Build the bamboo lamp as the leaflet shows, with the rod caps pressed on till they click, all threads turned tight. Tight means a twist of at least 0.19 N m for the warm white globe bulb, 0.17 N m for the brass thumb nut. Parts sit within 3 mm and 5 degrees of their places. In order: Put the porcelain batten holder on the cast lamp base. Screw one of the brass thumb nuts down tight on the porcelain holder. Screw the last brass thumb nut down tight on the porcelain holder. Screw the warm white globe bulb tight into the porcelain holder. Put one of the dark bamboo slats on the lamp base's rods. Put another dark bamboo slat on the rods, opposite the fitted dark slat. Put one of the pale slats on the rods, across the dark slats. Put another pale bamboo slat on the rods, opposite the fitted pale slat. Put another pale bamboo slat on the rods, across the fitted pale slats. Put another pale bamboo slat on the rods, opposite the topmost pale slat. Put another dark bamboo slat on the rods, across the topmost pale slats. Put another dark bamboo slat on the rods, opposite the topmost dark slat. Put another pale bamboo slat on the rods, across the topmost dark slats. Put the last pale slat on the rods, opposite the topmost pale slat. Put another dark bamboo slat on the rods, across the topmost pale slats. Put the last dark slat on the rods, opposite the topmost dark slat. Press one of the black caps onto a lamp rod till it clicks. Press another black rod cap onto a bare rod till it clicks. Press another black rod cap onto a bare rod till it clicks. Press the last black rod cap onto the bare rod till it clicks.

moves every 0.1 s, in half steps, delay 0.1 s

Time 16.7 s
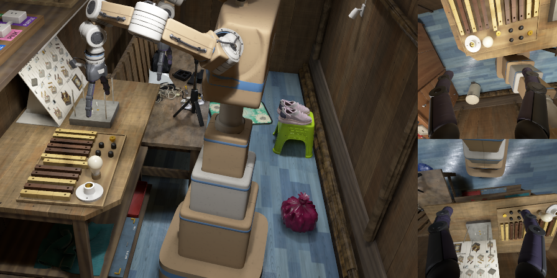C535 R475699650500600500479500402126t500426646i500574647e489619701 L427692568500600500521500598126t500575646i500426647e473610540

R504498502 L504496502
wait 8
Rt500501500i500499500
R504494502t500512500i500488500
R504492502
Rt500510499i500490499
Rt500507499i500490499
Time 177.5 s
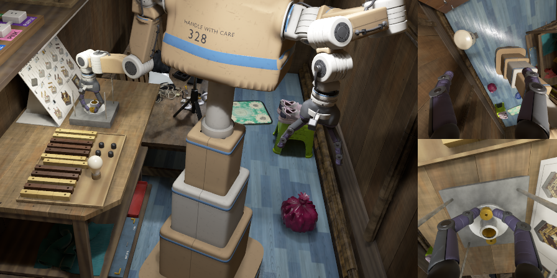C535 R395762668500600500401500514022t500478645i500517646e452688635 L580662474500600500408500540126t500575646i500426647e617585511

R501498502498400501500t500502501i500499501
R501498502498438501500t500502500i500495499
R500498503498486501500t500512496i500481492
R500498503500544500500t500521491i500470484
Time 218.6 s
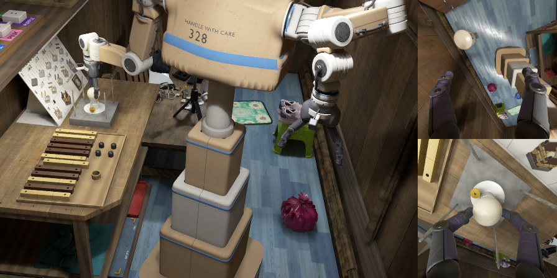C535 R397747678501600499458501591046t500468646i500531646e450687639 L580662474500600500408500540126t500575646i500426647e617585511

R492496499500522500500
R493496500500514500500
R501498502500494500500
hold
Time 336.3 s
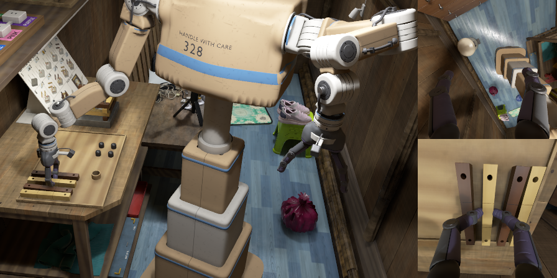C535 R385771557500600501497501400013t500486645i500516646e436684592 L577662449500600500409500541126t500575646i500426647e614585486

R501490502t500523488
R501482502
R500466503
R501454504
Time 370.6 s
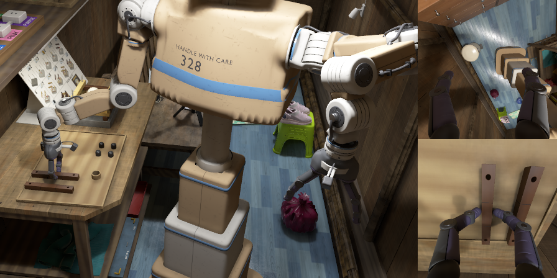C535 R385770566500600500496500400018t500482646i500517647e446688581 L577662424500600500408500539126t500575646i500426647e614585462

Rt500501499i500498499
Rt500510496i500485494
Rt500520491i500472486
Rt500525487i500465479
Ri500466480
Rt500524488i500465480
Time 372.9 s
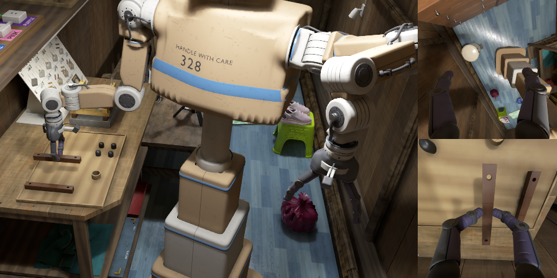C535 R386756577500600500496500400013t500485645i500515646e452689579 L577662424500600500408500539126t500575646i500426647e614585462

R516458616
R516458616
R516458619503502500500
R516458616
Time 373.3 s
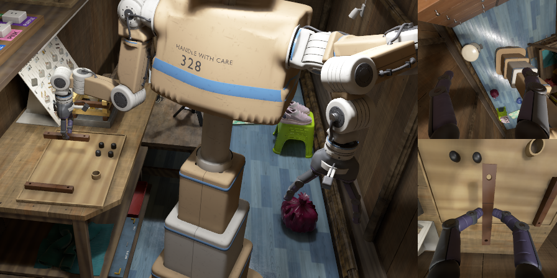C535 R390747601499600499496499400013t500485645i500515646e451689577 L577662424500600500408500539126t500575646i500426647e614585462

R515456614
R513456616
R514456617
R516456619500502500500
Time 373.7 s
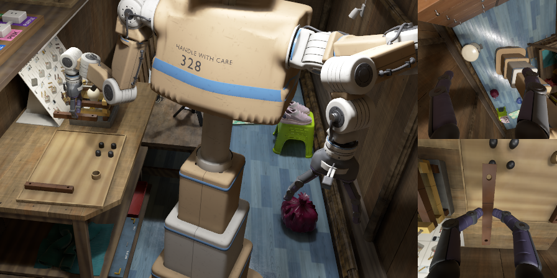C535 R393738628499600500496500400013t500485645i500515646e441687584 L577662424500600500408500539126t500575646i500426647e614585462

R515456614
R513462598
R511468581503500500500
R508476556
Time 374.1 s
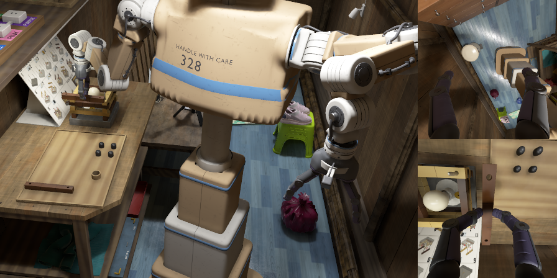C535 R396731647499600499495499400013t500485645i500515646e436683595 L577661425500600500408500539126t500575646i500426647e614585462

R505484535
R502490520
R502494513
R503496508
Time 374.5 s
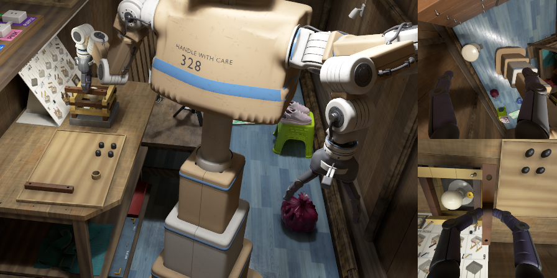C535 R396729654498600500495500400013t500485645i500515646e434681601 L577662424500600500408500539126t500575646i500426647e614585462

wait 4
R501498502
hold
hold
R501498504
R502498520
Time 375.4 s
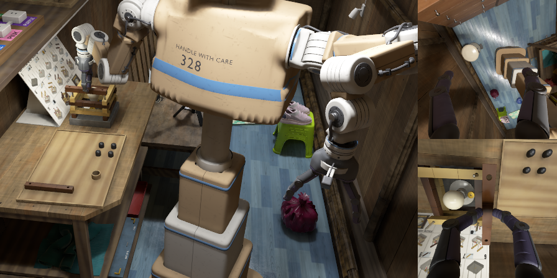C535 R397729654498600500495500400013t500485645i500515646e434681602 L577662424500600500408500539126t500575646i500426647e614585462

R504500537
R503508535
R502514523
R501516512
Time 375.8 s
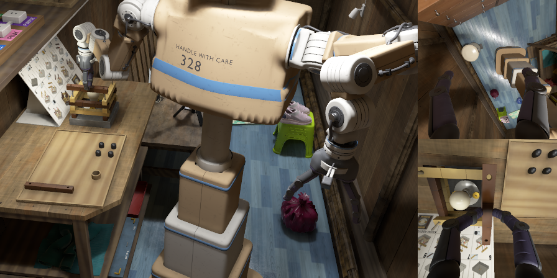C535 R397730660499600500495500400013t500485645i500515646e435679607 L577662424500600500408500539126t500575646i500426647e614585462

R502516503
R503510500
hold
hold
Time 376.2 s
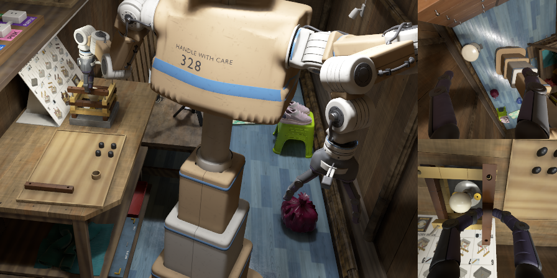C535 R397733661499600500495500400013t500485645i500515646e436679608 L577662424500600500408500539126t500575646i500426647e614585462

R502500503
R502512503
R503524500
R503526500
R501520502t500519491i500473486
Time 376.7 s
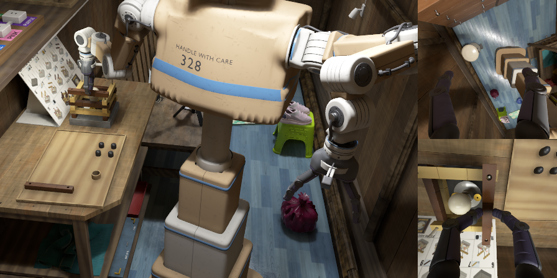C535 R397737661499600500495500400013t500485645i500515646e438679609 L577662424500600500408500539126t500575646i500426647e614585462

R501510502t500506498i500490497
Rt500499500i500501500
Rt500497500i500503500
hold
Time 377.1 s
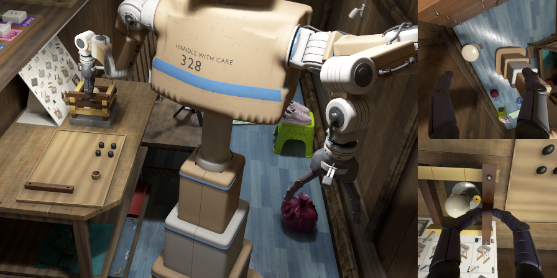C535 R397739661498600500495500400016t500484646i500516646e438679609 L577662424500600500408500539126t500575646i500426647e614585462

hold
hold
Rt500499500i500501500
hold
R501494502t500498500i500501500
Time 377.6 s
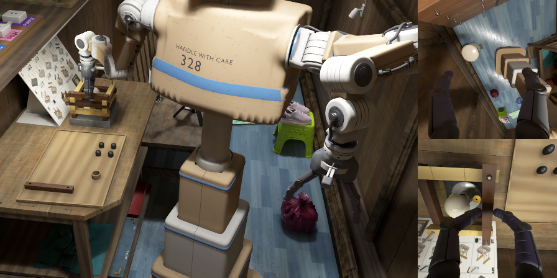C535 R397739661498600500495500400021t500481645i500519646e438679609 L577662424500600500408500539126t500575646i500426647e614585462

R502480499t500499501
R500466493
R497470468
R494484440
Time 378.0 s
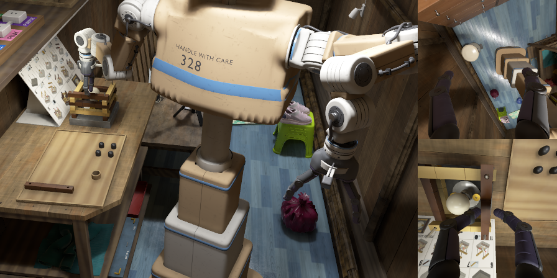C535 R396735659498600500495500400023t500480646i500519646e437679608 L577662424500600500408500539126t500575646i500426647e614585462

R491502411
R490516389499500498500
R489524380
R487528382
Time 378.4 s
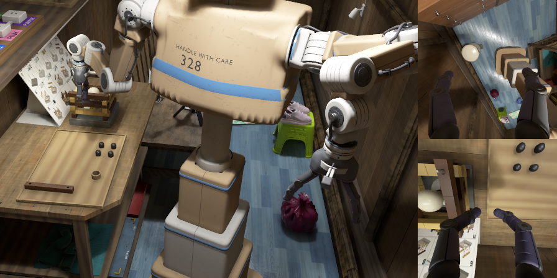C535 R394736639499600501495501400023t500480646i500519646e438684593 L577662424500600500408500539126t500575646i500426647e614585462

R486532377497500500500
R488532379
R488532379
R486532383
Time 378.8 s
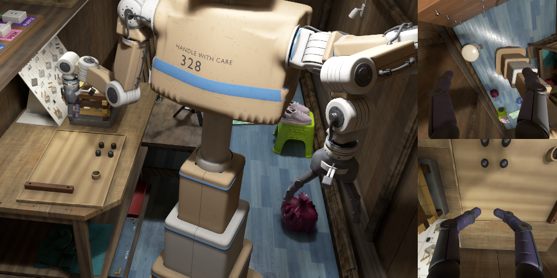C535 R391743613499600501495501400023t500480646i500519646e446688580 L577662424500600500408500539126t500575646i500426647e614585462

R486532383
R487534382497500500500
R486534380
R486532380
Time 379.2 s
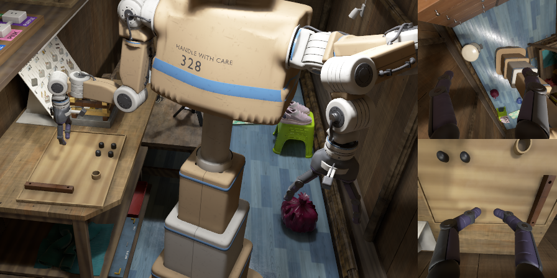C535 R388750588500600501495501400023t500480646i500519646e453689577 L577662424500600500408500539126t500575646i500426647e614585462

R486532380
R487532384
R488528400
R491524418
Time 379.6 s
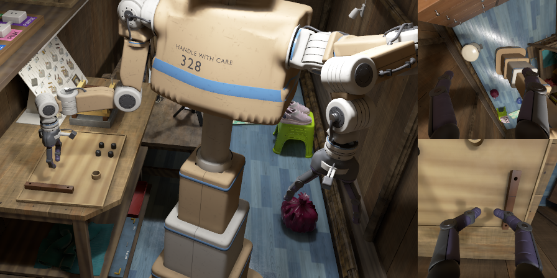C535 R385756562500600501495501400023t500480646i500519646e451689578 L577662424500600500408500539126t500575646i500426647e614585462

R493516441
R496508463
R497504482
R499502488
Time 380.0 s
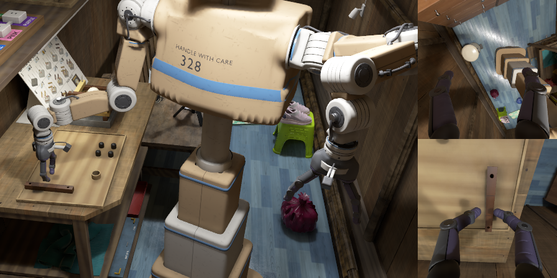C535 R384760551500600500495500400023t500480646i500519646e446688576 L577662424500600500408500539126t500575646i500426647e614585462

hold
hold
hold
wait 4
R501518502
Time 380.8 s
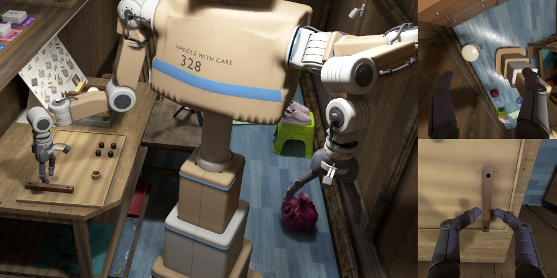C535 R384760550500600500495500400023t500480646i500519646e445688575 L577662424500600500408500539126t500575646i500426647e614585462

R501538502
R500544503500502500500
R500540503t500506500i500496501
R500524503500500500500
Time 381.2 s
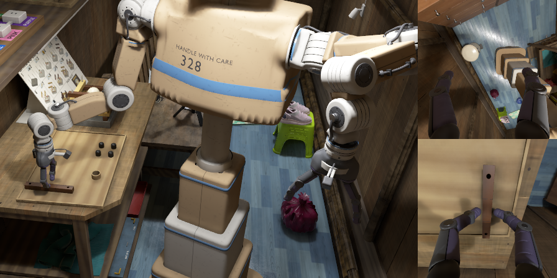C535 R384767550500600500494500400023t500480646i500519646e443687576 L577662424500600500408500539126t500575646i500426647e614585462

R501508502t500506500i500495500
Rt500505498i500493497
Rt500514493i500479490
Rt500523488i500467482
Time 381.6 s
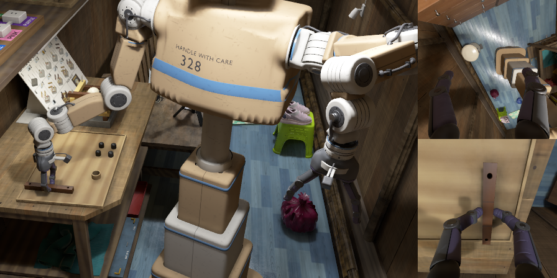C535 R384770550500600500494500400016t500485646i500517647e441687576 L577662424500600500408500539126t500575646i500426647e614585462

Rt500525486i500464479
R501490502t500524487
R501480502
R501466502
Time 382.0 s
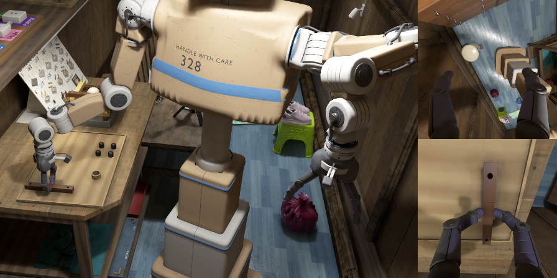C535 R384770550500600500494500400013t500486645i500516646e441687576 L577662424500600500408500539126t500575646i500426647e614585462

R501456502
R498456501
R500464503
R501478502
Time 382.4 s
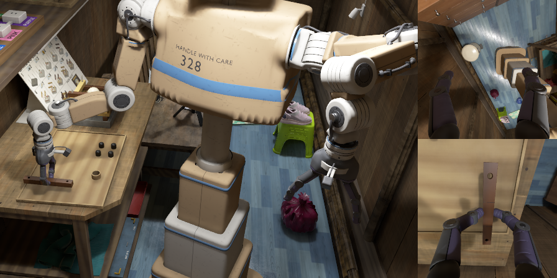C535 R384762550500600500494500400013t500486645i500516646e444688576 L577662424500600500408500539126t500575646i500426647e614585462

hold
hold
hold
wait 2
B494498500
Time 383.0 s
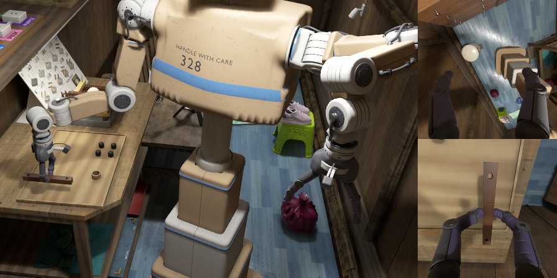C535 R384760550500600500494500400013t500486645i500516646e445688575 L577662424500600500408500539126t500575646i500426647e614585462

B484494500
B472489500
B461486500
R499498508 B452483501
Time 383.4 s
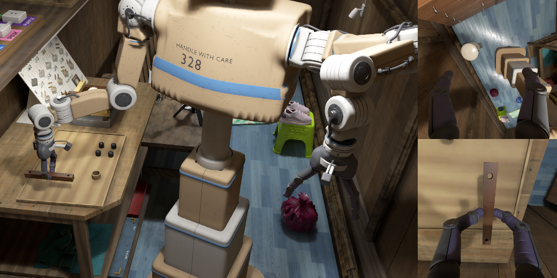C535 R384760556500600501494501400013t500486645i500516646e445688582 L578662430500600501408500540126t500575646i500426647e615585469

B444480501
B441478500
B438477500
B438477501
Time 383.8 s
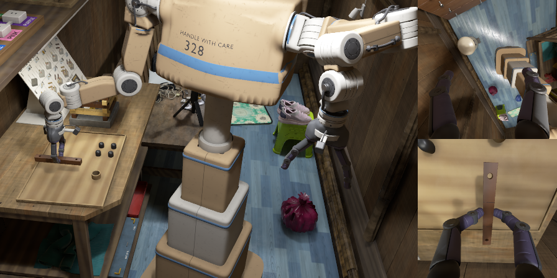C535 R386760580500600500494500400013t500486645i500516646e447688606 L580661455500600500408500539126t500575646i500426647e617585493

B440478501
B447481500
B454483500
B464486500
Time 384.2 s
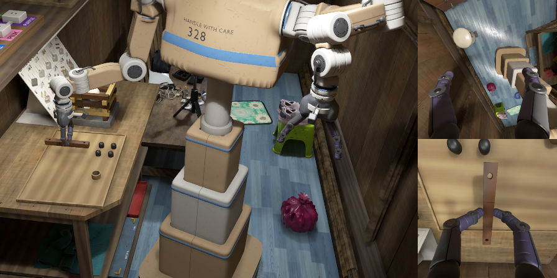C535 R387760606500600500494500400013t500486645i500516646e448688632 L581661482500600500408500539126t500575646i500426647e617585519

B474490500
B486495500
hold
hold
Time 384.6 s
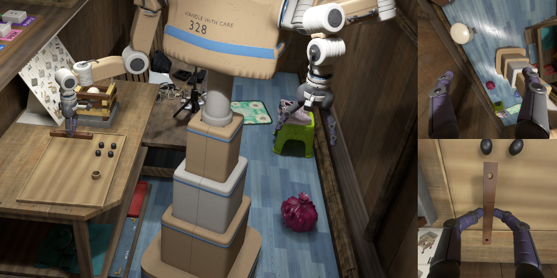C535 R387760619500600500494500400013t500486645i500516646e448688644 L581661494500600500408500539126t500575646i500426647e618585531

hold
hold
hold
hold
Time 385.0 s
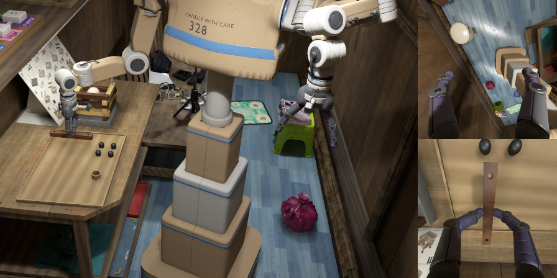C535 R387760618500600500494500400013t500486645i500516646e448688644 L581662493500600501408500539126t500575646i500426647e618585531

hold
hold
hold
hold
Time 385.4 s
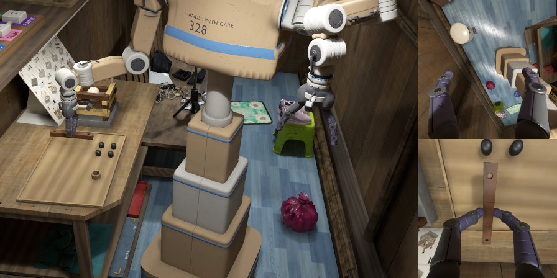C535 R387760618500600500494500400013t500486645i500516646e448688644 L581662493500600500408500539126t500575646i500426647e618585531

R500480517
R498460536
R497438558
R495422572
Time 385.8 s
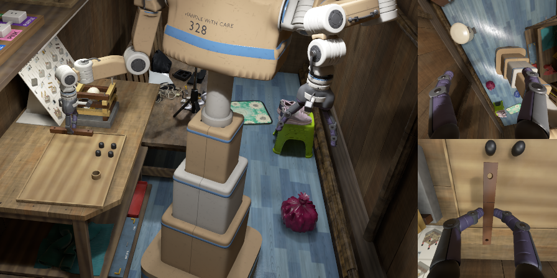C535 R387756621500600500494500400013t500486645i500516646e450688644 L581662493500600500408500539126t500575646i500426647e618585531

R497410586500498500500
R498412590
R499416596t500523488i500463478
R501424602
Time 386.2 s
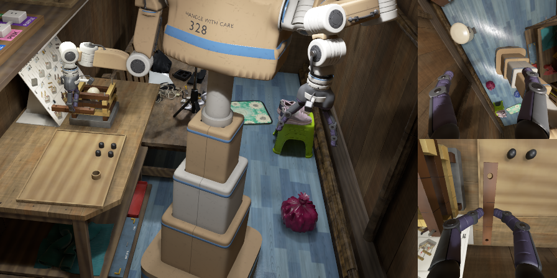C535 R386739638499600499495499400013t500486645i500516646e452688639 L581662493500600500408500539126t500575646i500426647e618585531

R505444614503502500500
R511468622
R523492623
R533506619
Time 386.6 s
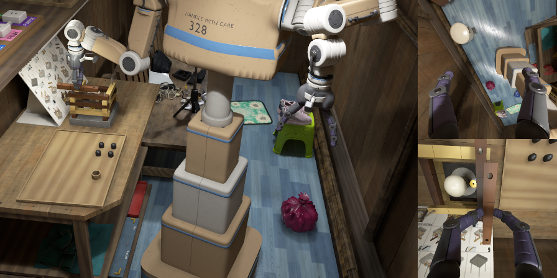C535 R387728661498600499494499400013t500486645i500516646e448687639 L581662493500600500408500539126t500575646i500426647e618585531

R536506607
R536502585
R527498562
R518496539
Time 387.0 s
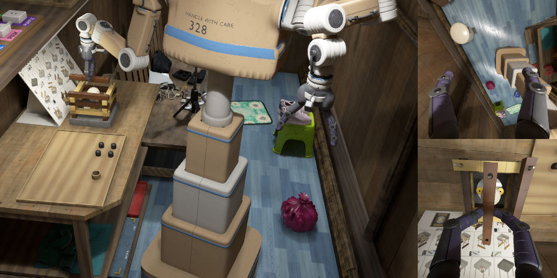C535 R395729683499600499494499400013t500486645i500516646e446687645 L581662494500600500408500539126t500575646i500426647e618585531

R512496524
R505498514
R503498508
hold
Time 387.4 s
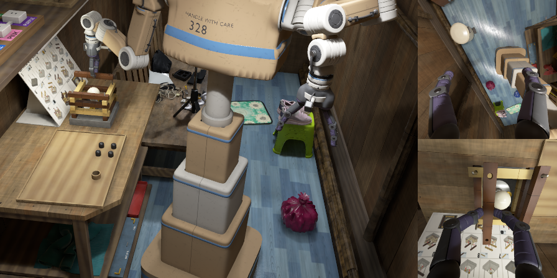C535 R397729688499600500494500400013t500486645i500516646e446687647 L581662493500600500408500539126t500575646i500426647e618585531

hold
R501498502500498500500
hold
hold
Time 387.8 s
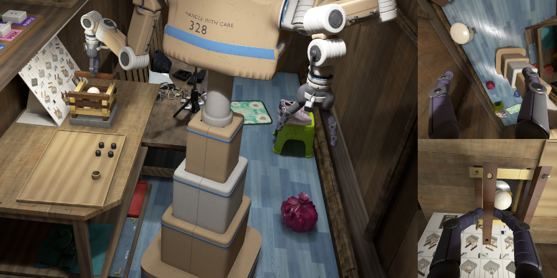C535 R397729688499600500495500400013t500486645i500516646e446687647 L581662493500600500408500539126t500575646i500426647e618585531

hold
R501498509t500524488i500464480
R503500522
R506502533
R506502533
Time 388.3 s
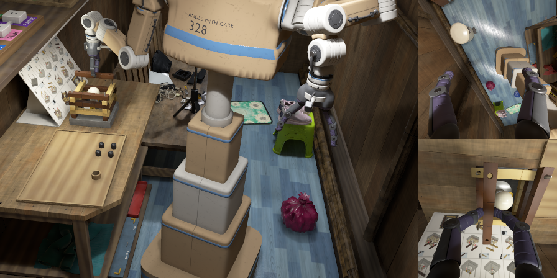C535 R397729690499600500495500400013t500486645i500516646e446687648 L581662493500600500408500539126t500575646i500426647e618585531

R506506525501500502500
R502512513
R502516506
R501514502
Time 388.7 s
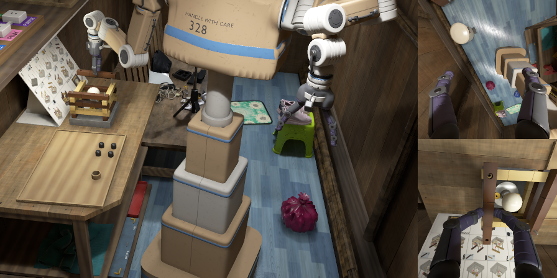C535 R398731695498600500495500400013t500486645i500516646e445687650 L581662493500600500408500539126t500575646i500426647e618585531

R503510500
hold
hold
R501498502
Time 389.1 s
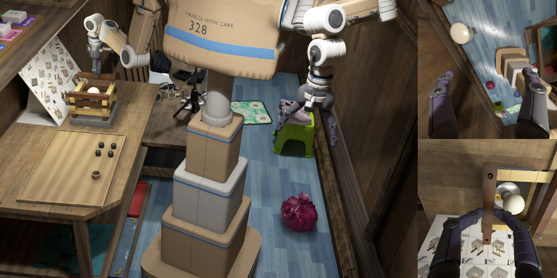C535 R398733695498600501495501400013t500486645i500516646e447687651 L581662493500600500408500539126t500575646i500426647e618585531

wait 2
R501506502
R501518502
R501524502
R501522502
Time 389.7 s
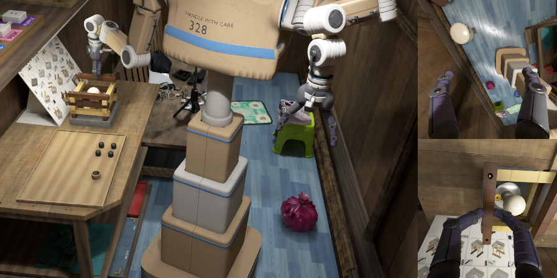C535 R398735695498600501495500400013t500486645i500516646e447688651 L581662493500600500408500539126t500575646i500426647e618585531

R501514502498500501500t500513495i500480492
R501508502t500500499i500499500
Rt500498500i500502500
Rt500497500i500503500
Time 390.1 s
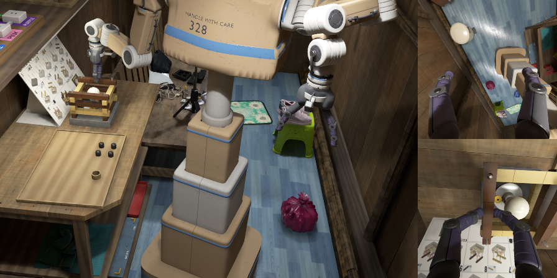C535 R398739695498600500495500400015t500485646i500517646e448688652 L581662493500600500408500539126t500575646i500426647e618585531

hold
R501498502
Rt500499500
Rt500498500
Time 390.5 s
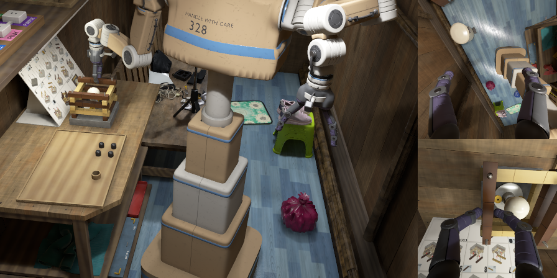C535 R398739695498600500495500400022t500481646i500520646e448688652 L581662493500600500408500539126t500575646i500426647e618585531

Rt500498500
hold
Rt500499500
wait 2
R501480502
R502464496t500498500i500502500
R501462474500504500500
